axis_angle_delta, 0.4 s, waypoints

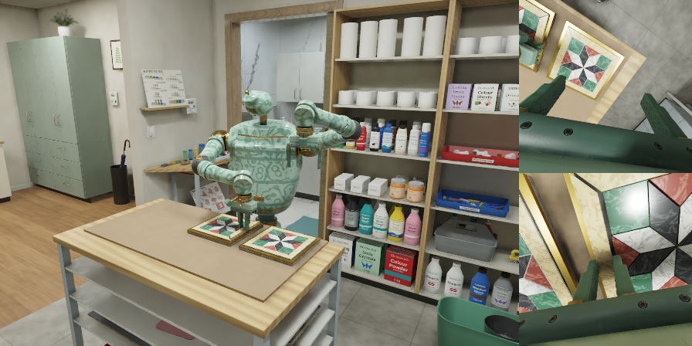R 502 36 930, 0 0 -100, -30 -95 0, 22. L 482 286 1218, 0 0 -100, 0 100 0, 110. Base. Camera 1872 508 1555, -93 -27 -26, -28 96 0

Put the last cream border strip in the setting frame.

right position: -0.2 -0.4 -0.4; rotation: -0.12 -0.82 0.56 0.1; gripper: 1.3
left position: 0.0 0.0 0.0
base: 0.0 0.0 0.0
